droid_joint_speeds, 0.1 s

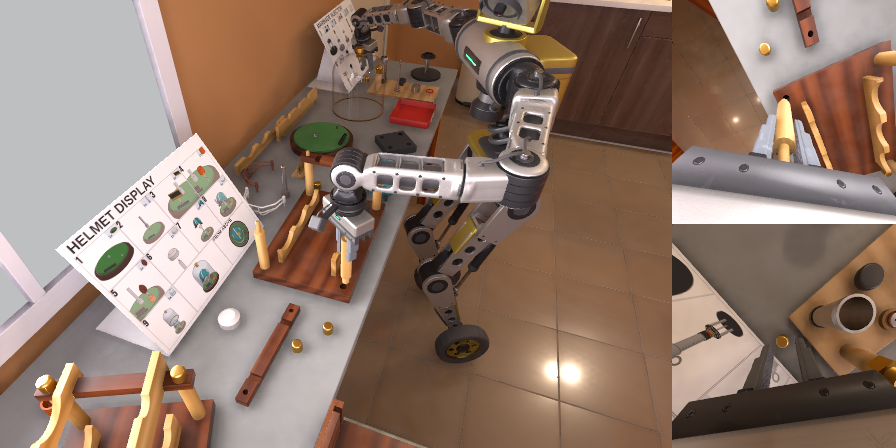R joints 64 80 -85 37 -91 77 102, 254 -754 74, -21 -15 -97, -59 81 1, 32. L joints 83 66 -85 82 -93 89 -134, 473 422 148, 0 0 -100, 49 -87 0, 23. Torso joints 406. Base. Camera 550 1035 785, -7 -74 -67, -100 9 0

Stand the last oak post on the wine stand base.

[0.00, 0.01, 0.00, 0.01, 0.00, 0.00, 0.00, 0.71, -0.09, -0.04, -0.02, -0.05, -0.03, -0.11, -0.01, 1.00, 0.000, 0.000, 0.000, 0.00]
